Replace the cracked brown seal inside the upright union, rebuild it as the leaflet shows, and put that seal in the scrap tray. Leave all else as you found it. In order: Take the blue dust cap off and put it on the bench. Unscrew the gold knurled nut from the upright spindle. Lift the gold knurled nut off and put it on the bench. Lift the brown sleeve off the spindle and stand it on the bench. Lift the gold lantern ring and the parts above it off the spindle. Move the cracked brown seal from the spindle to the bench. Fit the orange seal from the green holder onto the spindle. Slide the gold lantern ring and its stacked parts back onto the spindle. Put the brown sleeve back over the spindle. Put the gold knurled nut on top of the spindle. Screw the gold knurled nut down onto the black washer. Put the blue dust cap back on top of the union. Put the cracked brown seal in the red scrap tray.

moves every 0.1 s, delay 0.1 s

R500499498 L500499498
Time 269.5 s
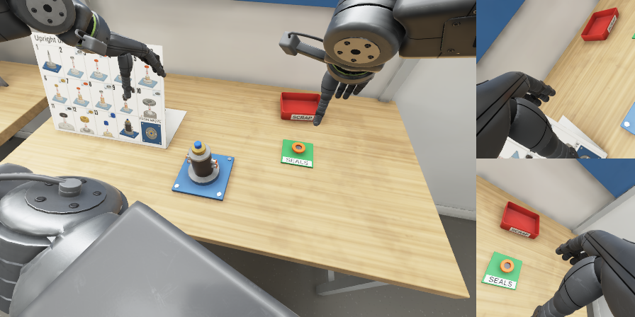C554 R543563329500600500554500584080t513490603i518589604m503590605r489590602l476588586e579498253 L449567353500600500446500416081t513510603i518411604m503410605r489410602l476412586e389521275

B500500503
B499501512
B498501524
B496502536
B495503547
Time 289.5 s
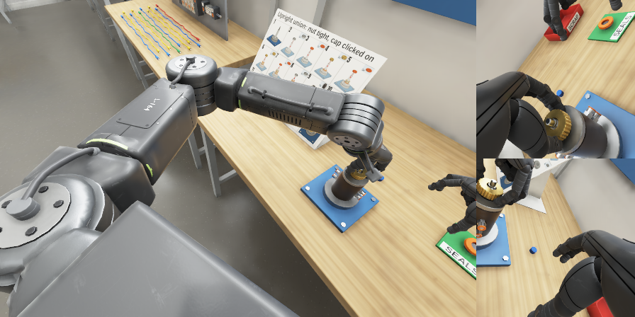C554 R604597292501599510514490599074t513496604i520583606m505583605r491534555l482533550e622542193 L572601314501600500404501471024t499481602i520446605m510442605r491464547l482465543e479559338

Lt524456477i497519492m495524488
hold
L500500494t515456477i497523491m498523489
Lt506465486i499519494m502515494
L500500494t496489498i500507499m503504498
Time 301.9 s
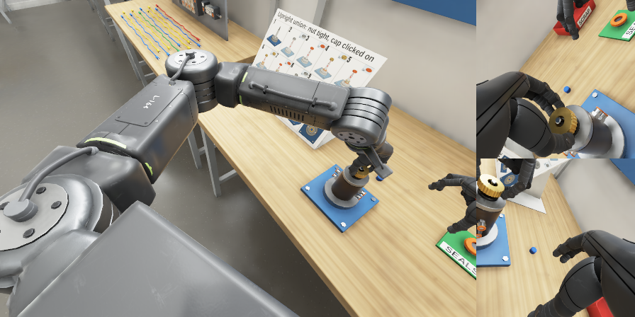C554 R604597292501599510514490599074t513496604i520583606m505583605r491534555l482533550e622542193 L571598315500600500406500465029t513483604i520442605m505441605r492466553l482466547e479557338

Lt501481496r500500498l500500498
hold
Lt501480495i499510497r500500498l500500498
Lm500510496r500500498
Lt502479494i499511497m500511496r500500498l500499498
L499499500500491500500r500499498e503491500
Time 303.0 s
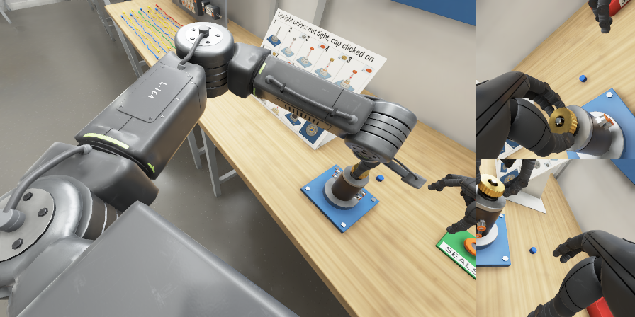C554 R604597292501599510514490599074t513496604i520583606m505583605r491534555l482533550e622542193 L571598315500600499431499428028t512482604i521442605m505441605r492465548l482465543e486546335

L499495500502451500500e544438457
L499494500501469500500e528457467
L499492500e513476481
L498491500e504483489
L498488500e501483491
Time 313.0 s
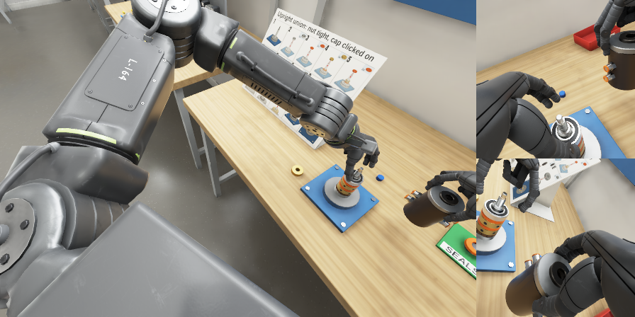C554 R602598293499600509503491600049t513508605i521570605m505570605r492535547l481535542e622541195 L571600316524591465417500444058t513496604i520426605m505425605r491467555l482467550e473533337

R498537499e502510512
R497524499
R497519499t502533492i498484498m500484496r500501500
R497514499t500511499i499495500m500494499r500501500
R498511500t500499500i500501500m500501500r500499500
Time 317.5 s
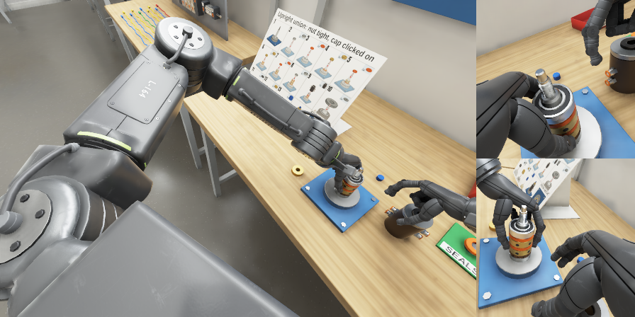C554 R588607297458591506513500599056t512505604i520574606m506573605r491534555l482532550e624546202 L571617316524591466417500444035t513486604i520438605m505438605r492466549l482467545e475546339

Lt501482496i499510498r500499499l500499499
Lr500499499
Lt501481496l500499499
Lm499510497
Lt501480496i499511498r499499499
hold
Lt502479495
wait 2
L499495499
L499490499
L499483499
L499476500
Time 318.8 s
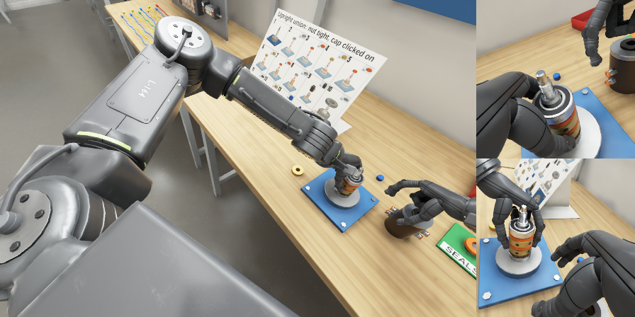C554 R588607297458591506513500599056t512505604i520574606m506573605r491534555l482532550e624546202 L571616316524591465417500444035t512485604i520438605m505438605r491464547l482465543e475545339

L498466499
L498456500e496466495
L498451499e495461493
L499452500e495462492
L499461499e496471493
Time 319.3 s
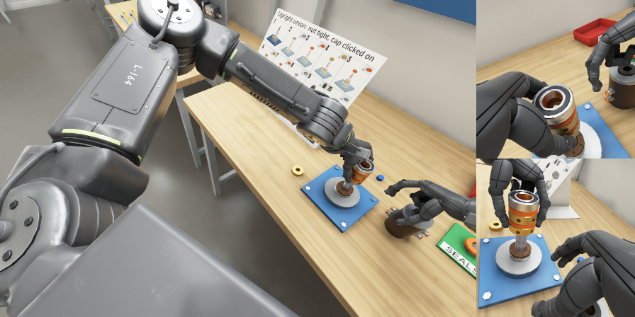C554 R588607296458591506513500599056t512505604i520574606m506573605r491534555l482532550e624546202 L571602316524591466417500444035t512485604i520438605m504438605r491464547l482465543e473534337

L499471500e496480495
L498483500e498489497
Le500495498
hold
hold
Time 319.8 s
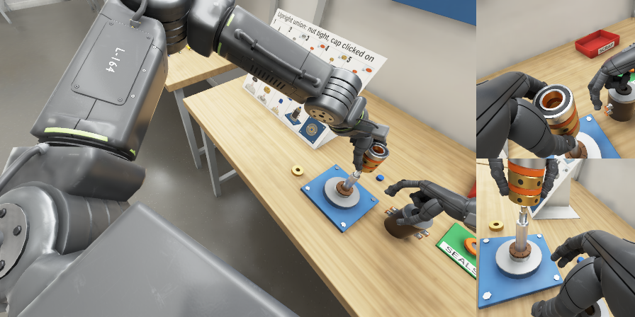C554 R588607297458591506513500599056t512505604i520574606m506573605r491534555l482532550e624546202 L571591316524591466417500444035t512485604i520438605m504438605r491464547l482465543e471526335

hold
R497491501 L497494503
R494481504 L495489509
R486469513 L490487524
R476463524 L485490537
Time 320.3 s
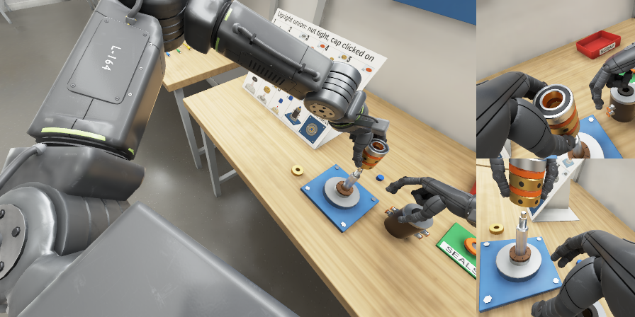C554 R587604297458591506514500599056t512505604i520574606m506573605r491534555l482532550e623545202 L570589318524591466417500444035t512485604i520438605m504438605r491464547l482465543e470525335

R465463536e496477545 L482493547
R459470543e493476554 L481496549
R463487538 L484498541
R471506528 L488499529
R484524515 L494498515
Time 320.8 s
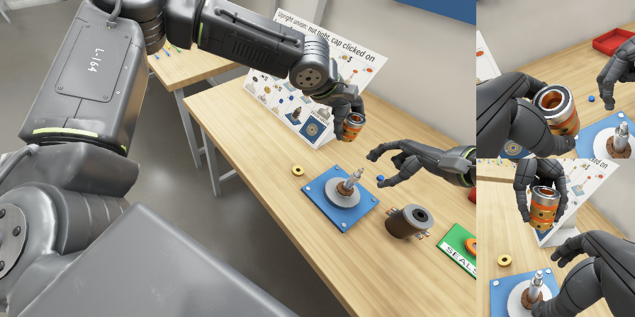C554 R573593313458591505513501599056t512505604i520574606m506573605r491534555l482532550e622537221 L563587336524591465417500444035t512485604i520438605m504438605r491464547l482465543e461528337

R493535505 L498498505500500500500
R498541500
R500542498
R499538498e500520508
R499530499e499514508
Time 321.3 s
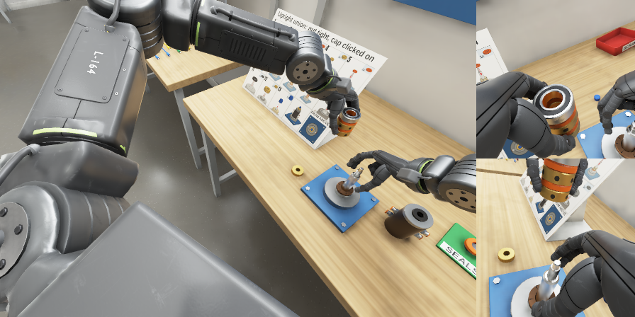C554 R571607315458591505513500599056t512505604i520574606m506573605r491534555l482532550e621543226 L563587339524591465417500444035t512485604i520438605m504438605r491464547l482465543e459529337

R499518499e499510505
R499508499e499505503 Le502498499
hold
hold
hold
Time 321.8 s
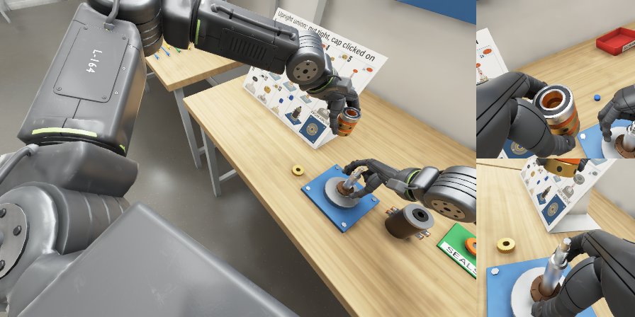C554 R572614315458591506513500599056t512505604i520574606m506573605r491534555l482532550e621547227 L563587338524591465417500444035t512485604i520438605m504438605r491464547l482465543e460528337

hold
hold
R499504499t500503500i500498500m500497500
R499510499t500505500i500496500m500495500
R499514499t500505500i500496500
R500514499t500505500i500496500m500495500
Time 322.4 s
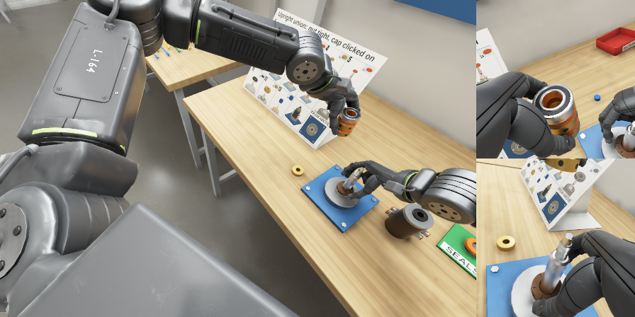C554 R572616315458591506513500599050t513508604i520571606m506570606r491534555l482532550e621548228 L563587338524591465417500444035t512485604i520438605m504438605r491464547l482465543e460528337

R500510499t500504500i500495500m500495500
R499506499t500504500m500495500
R499503499t500504500i500495500m500494500
Rt500504500i500495500m500494500
R499500499t500499500i500495500m500500499
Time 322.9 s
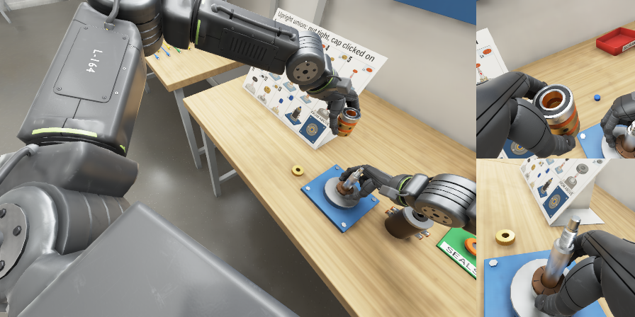C554 R572619315458591506513500599038t513513605i520564606m506563606r491534555l482532550e621551228 L563587338524591465417500444035t512485604i520438605m504438605r491464547l482465543e460528337

Rt500501500i500499500m500498499
Rt500506499i500498499m500496498r500500499l500501499
Rt500509499i499497499m500495499r501500497l501500498
Rl501500498
Rm499495499l501500498
Ri500496500r500500498l500500498
Rr500500498l500500498
R499497499t501508499m500494499r500500498l500500498
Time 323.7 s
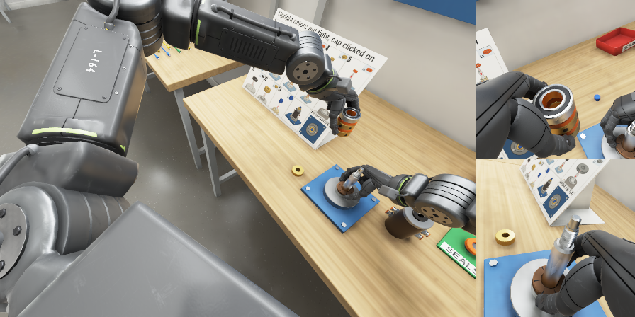C554 R572620315458591506513500599036t513514604i520563605m505563605r492533552l483533547e621551228 L563587338524591465417500444035t512485604i520438605m504438605r491464547l482465543e460528337

R499493499r500500498l500500498
R499486499r500500498
R499478498t500509499r499501498l500501498
R499469498
R499459498e499474496
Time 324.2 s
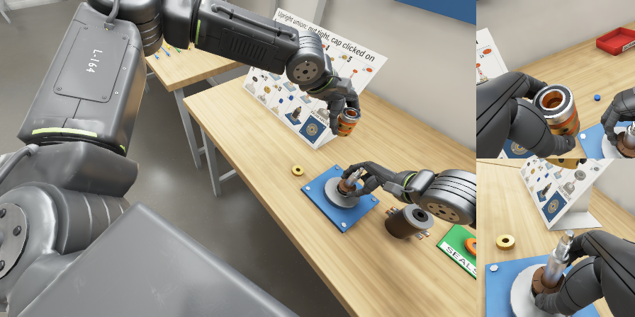C554 R572615315458591506514500599036t513514605i520563606m505563605r492534549l482533544e621549227 L563587338524591465417500444035t512485604i520438605m504438605r491464547l482465543e460528337

R499452499i499496499r500501499l500501499e499471494
R499449499e498469493
R498454499
R499464499
R499476499
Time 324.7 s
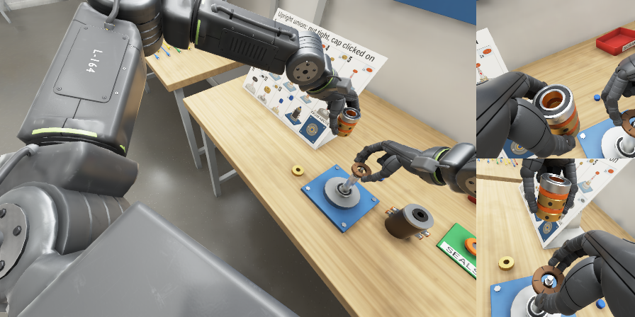C554 R572596315458591506514500599036t513514605i520563605m505563605r492535548l482535543e621538224 L563587338524591465417500444035t512485604i520438605m504438605r491464547l482465543e460528337

Rr500501499
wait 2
R499499499
hold
R499498499
R501492499
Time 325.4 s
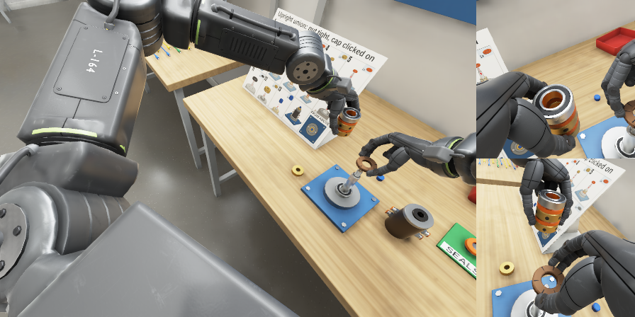C554 R572591315458591506513500599036t513514605i520563605m505563605r492536547l482535543e621535223 L563587338524591465417500444035t512485604i520438605m504438605r491464547l482465543e460528337

R505487499
R520491498t499509499
R535502497
R548517496
R554528496
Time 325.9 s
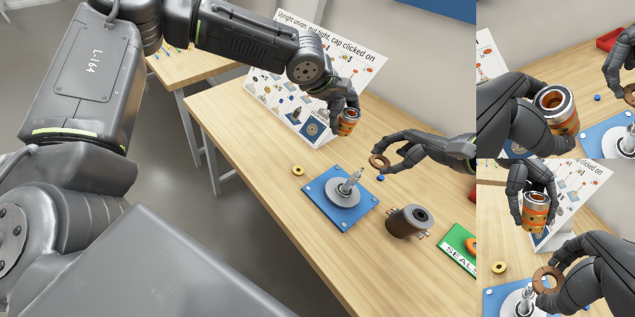C554 R579589314458591506513500599036t512514605i520563605m505563605r492536547l482535543e622536220 L563587338524591465417500444035t512485604i520438605m504438605r491464547l482465543e460528337

R555535496e505524489
R555537496e504525492
R554537496e502525496 Le501503501
R554538496e502527498
R554538496e500527504
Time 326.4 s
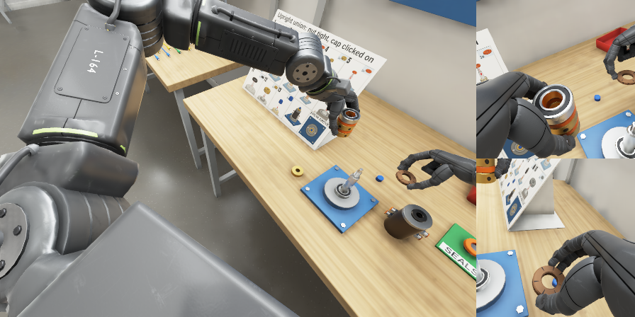C554 R603605313457590505513500599036t512514605i520563605m505563605r492536547l482535543e623547215 L563587338524591465417500444035t512485604i520438605m504438605r491464547l482465543e460528337

R553538497e498529505
R551538497e497529510
R546537496 Lt501479495i499512497
R535534497
R523528498t500507499i500497500m500496499
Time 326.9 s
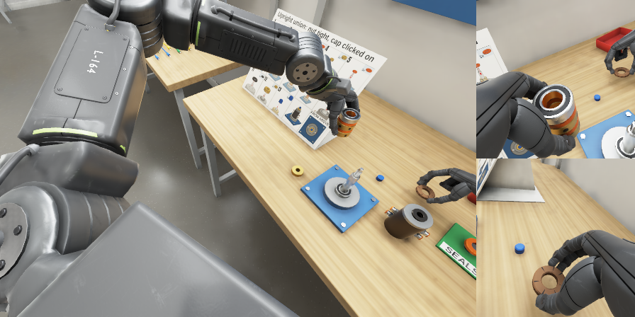C554 R625621312457590505513500599036t512514605i520563605m505563605r492536547l482535543e623558217 L563587338524591465417500444035t512485604i520438605m504438605r491464547l482465543e460529337

R511522499t500502500i500499500m500499500
R503517499t500499500i500501500m500501500
R499510499t500499500i500501500m500501500
Rt500498500i500502500m500502500
R499502499t500498500i500503500m500503500
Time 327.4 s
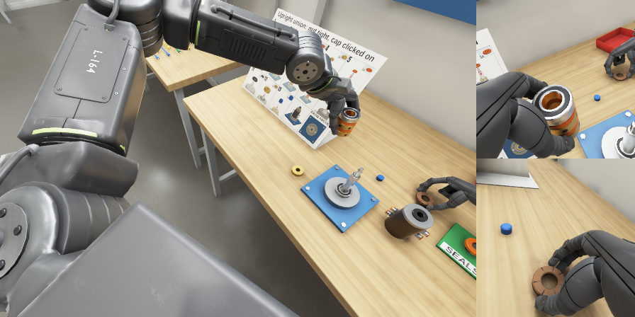C554 R629629312458590506513500599039t512512605i520564605m505564605r492536547l482535543e621565220 L563587338524591465417500444034t511485604i520438605m504438605r491464547l482465543e460529337

Rt500495500i500506500m500507501r500499501l500500501
Rt500493500i500508500m499512501r500498503l501498502
R499500500m499514501r500499505l500499504
R499493499t501497500m499514501r500499504l500499503
R500485496m499512500
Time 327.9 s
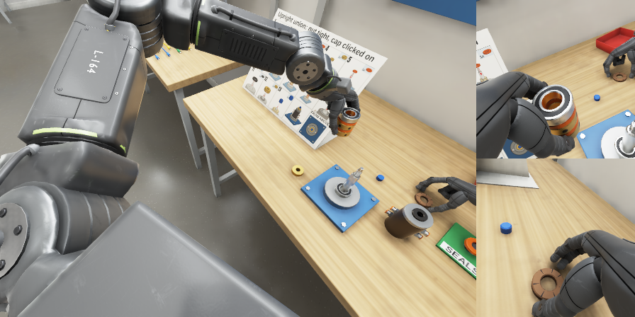C554 R629629312458591506513500599054t512505605i520573605m506572605r492534551l482533546e622565221 L563587339524591465417500444034t511485604i520438605m504438605r491464547l482465543e460529338

R505479480m499506500r500500502l500500501 Lt503479495
R511478461m500497500r500500502l500500501
R516482444m501494500l500500501e505487452
R519487437m501494500r500500502l500500501e502489450
R520490436l500500501e499491451
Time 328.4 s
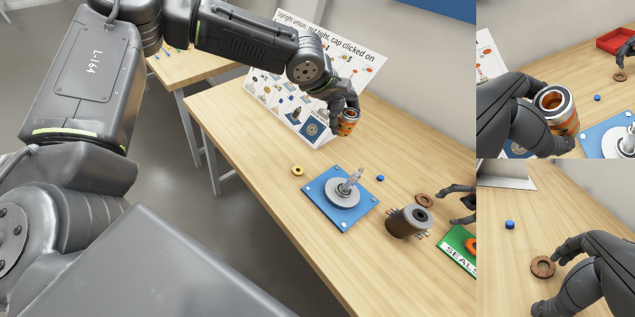C554 R633622299459591506514500599057t513505605i520573605m505576605r492534554l482533548e623561210 L563587338524591465417500444035t512485604i520438605m504439605r491464547l482465543e460529337

R519493440l501500502e497494457
R515494452
R510495466
R505497481
hold
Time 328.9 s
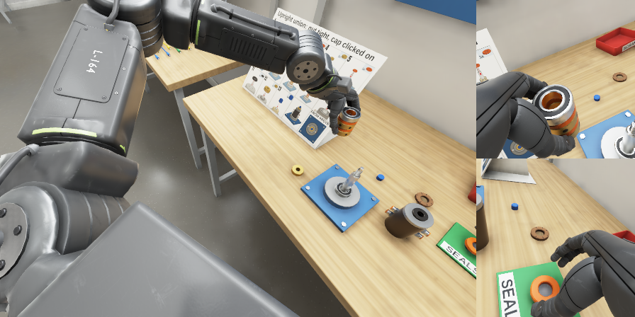C554 R640619279458591506514500599056t513505605i520573605m506574605r492534555l482533550e622557192 L563587339524591465417500444035t512485604i520438605m504439605r491464547l482465543e460529337

R499499497
hold
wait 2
R498506503t500504500i500495500m500495500
R497514506 Lt504479495m501509498
R497519507m500495500
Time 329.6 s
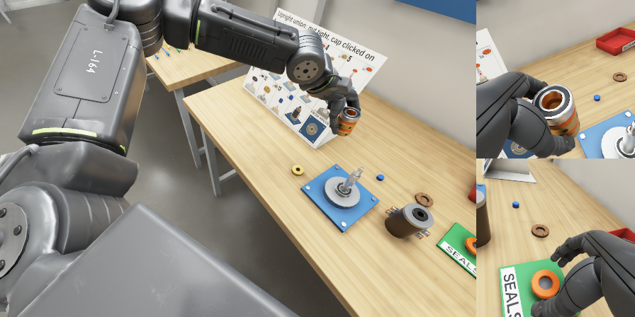C554 R641619277458591506513500599054t513505605i520572605m506573605r492534555l482533550e622557191 L563587339524591465417500444035t512485604i520438605m504439605r491464547l482465543e460529337

R497518506t500503500i500496500m500495500
R498513503t500503500i500495500m500495500
R498507501t500504500i500495500m500495500
Rt500504500i500495500m500495500
R498500499t500504500i500495500m500495500
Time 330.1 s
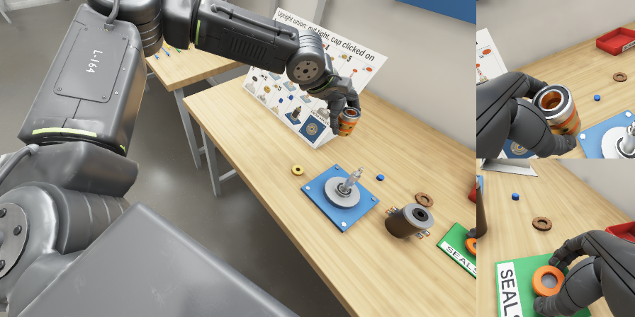C554 R640626280458590506513500599040t513511605i520564605m506564605r492534555l482533550e622560194 L563587339524591465417500444035t513486604i520438605m506439605r491464547l482465543e459529337

Rt499500500i500495500m500495500
Rt500504499i500499499m500499499
Rt500510499i500498499m500498499r500500498l500500499
Rt501512498l500500498
Ri499496500m500496499r500500497
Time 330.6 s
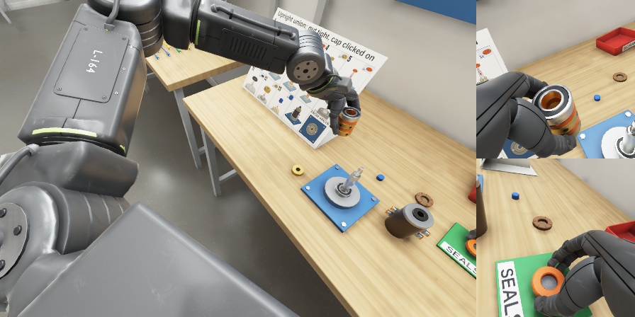C554 R640626280458591506513500599037t513512605i520562605m506562605r492534555l482533550e622560194 L563587339524591465417500444035t513486604i520438605m506439605r491464547l482465543e460529337

Ri499495500m500495499l501500498
Rt500508499i499494499r500500498l501500498
R499499500r500500498
R499497500
R499492500t500510499r500500498l500500498
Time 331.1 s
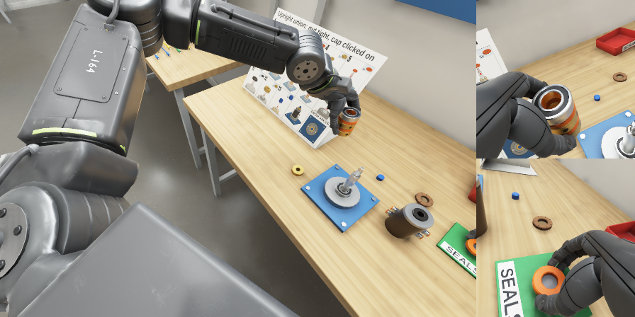C554 R640626280458591506513500599036t513513604i520561605m506562605r492534551l483533546e622560194 L563587339524591465417500444035t513486604i520438605m506439605r491464547l482465543e460529337

R499485499
R499479499
R498476499r500501498l500501499
R498476500
R498481500
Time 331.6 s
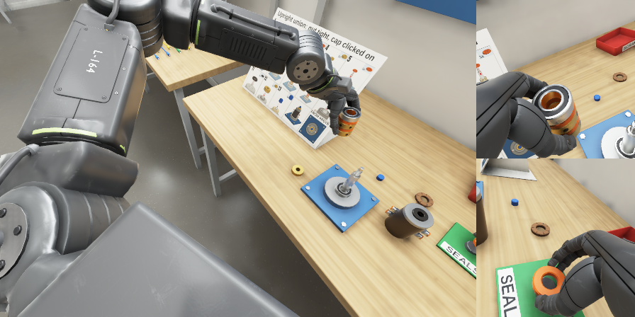C554 R640621280458591506514500599036t513513604i520561605m506562605r492534549l482533544e622558193 L563587339524591465417500444035t513486604i520438605m506439605r491464547l482465543e460529337

R499488500
Rt501510499r499501499l500501499
hold
hold
R496491501 Lt501479495
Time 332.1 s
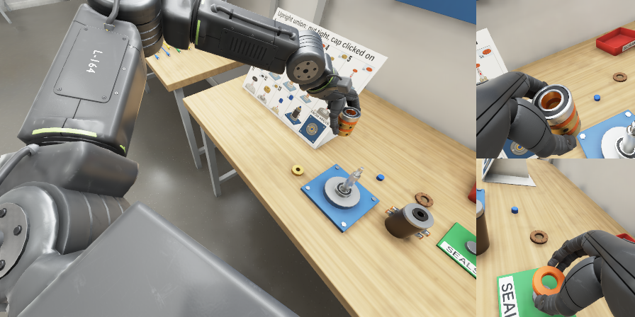C554 R640616280458591506513500599036t513513604i520561605m506562605r491535547l482535543e622557192 L563587339524591465417500444035t513486604i520438605m506439605r491464547l482465543e460529337

R491482503
R478472510
R464467517e500488497
R451468524e501488502
R443472528e502489507
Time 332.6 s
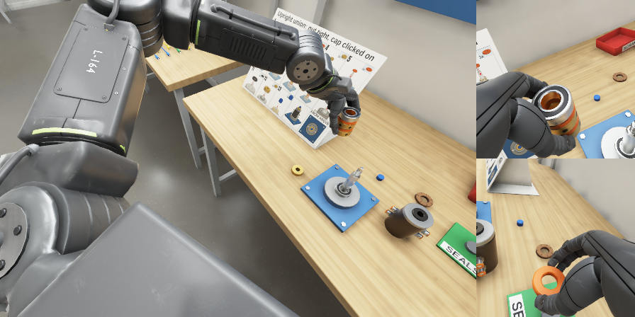C554 R631606285458591506514500599036t513513605i520561605m506562605r491535547l482535543e622554190 L563587339524591465417500444035t512486604i520438605m506438606r491464547l482465543e460529337

R438477531e504491516
R437479532
R436480532
R436480532
R436480531
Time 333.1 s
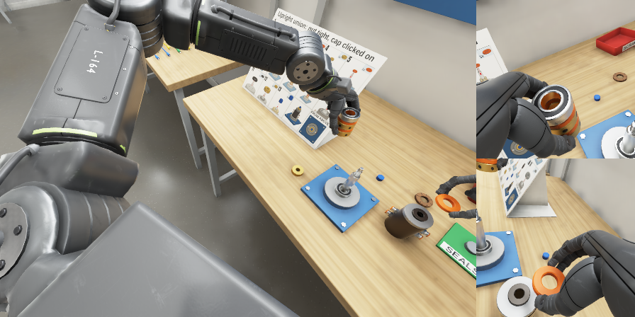C554 R608599297458591505514500599036t513513605i520561605m506562605r491535547l482535543e623551196 L563587339524591465417500444035t512486604i520438605m506438606r491464547l482465543e460529337

R436480532e501485542
R436481532
R437483531
R443490528
R453500523
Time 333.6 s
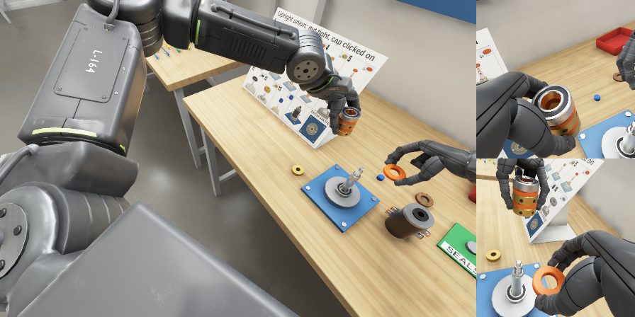C554 R581591310458591505513500599036t513513605i520561605m506562605r491535547l482535543e624545212 L563587338524591465417500444035t512486604i520438605m506438606r491464547l482465543e460529337

R469514514 Lt503479495i498511498m499510497
R484526506
R495530500
R499527499
R500517498
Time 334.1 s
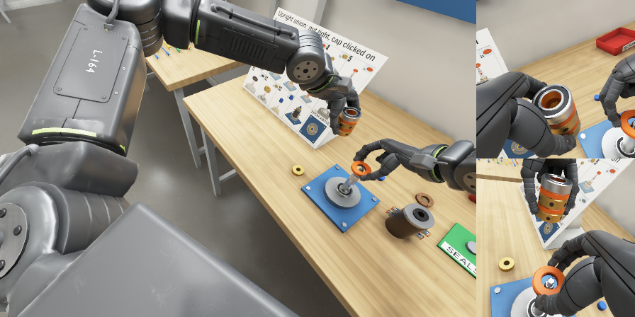C554 R571598315458591505513500599036t513513605i520561605m506562605r491535547l482535543e622546224 L563586338524591465417500444035t513486604i519438606m505439606r491464547l482465543e460529337

R499508499
hold
hold
hold
R500502499
R500504498
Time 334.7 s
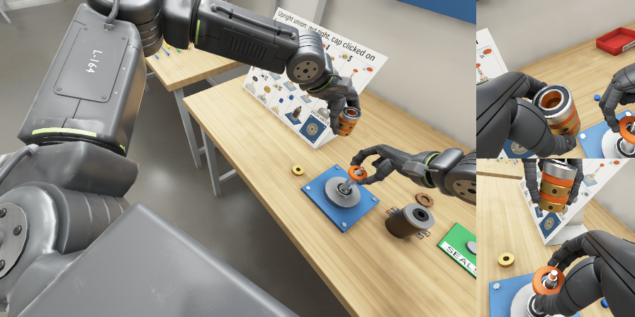C554 R571601316458591506513500599036t513513605i520561605m506562605r491535547l482535543e622549224 L563586338524591465417500444035t513486604i519438606m505439606r491464547l482465543e460529337

R500506498e499500503
R499506498
R499504499
hold
Lt501479495
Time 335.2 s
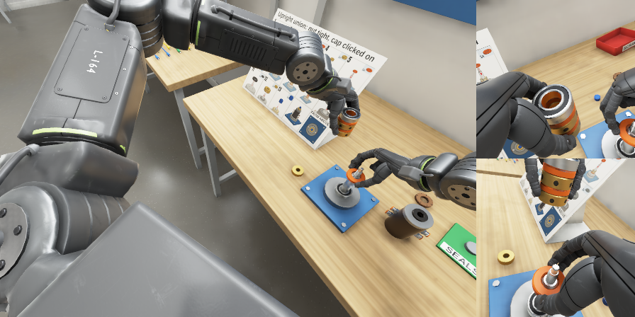C554 R572604315458591506513500599036t513513605i520561605m506561605r491535547l482535543e622549224 L563587338524591465417500444035t513486604i519438606m505439606r491464547l482465543e460529337

hold
hold
R499506499
R499514499
R499523499
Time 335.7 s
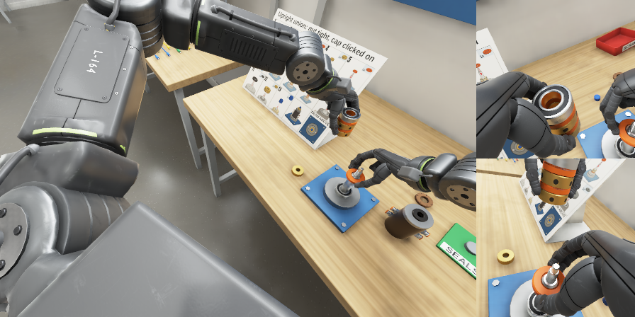C554 R572605315458591506513500599036t513513605i520561605m506561605r491535547l482535543e622550224 L563587338524591465417500444035t513485604i519438606m505439606r491464547l482465543e460529337

R499527499
R499528499
R499527499t501508499i500497500m499496499r500501500
R499521499t500503500i500499500m500499500
R499516499t500499500i500501500m500501500r500499500
